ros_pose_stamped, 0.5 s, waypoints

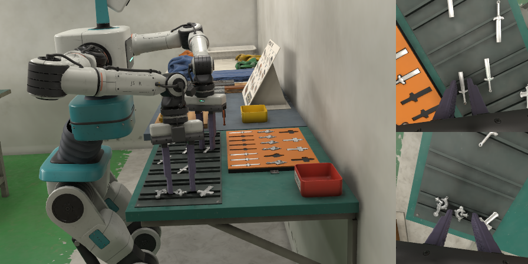R 290 -458 828, 2 -14 -99, 99 14 0, 46. L 376 -101 827, 0 0 -100, -92 40 0, 24. Base. Camera 316 -1655 1291, 2 97 -26, 100 -4 -6
right_pose: {position: {x: 0.2904, y: -0.4578, z: 0.8279}, orientation: {x: 0.654, y: 0.753, z: -0.047, w: 0.052}}
right_gripper: {position: 0.0458}
left_pose: {position: {x: 0.3765, y: -0.1006, z: 0.8269}, orientation: {x: -0.548, y: 0.837, z: 0.001, w: 0.001}}
left_gripper: {position: 0.0244}
base: {forward: 0.0000, left: 0.0000, turn_left: 0.000}

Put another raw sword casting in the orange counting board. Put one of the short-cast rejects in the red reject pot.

right_pose: {position: {x: 0.2902, y: -0.4575, z: 0.8243}, orientation: {x: 0.651, y: 0.756, z: -0.044, w: 0.056}}
right_gripper: {position: 0.0268}
left_pose: {position: {x: 0.3765, y: -0.1006, z: 0.8234}, orientation: {x: -0.548, y: 0.837, z: 0.001, w: 0.001}}
left_gripper: {position: 0.0004}
base: {forward: 0.0001, left: 0.0000, turn_left: 0.000}
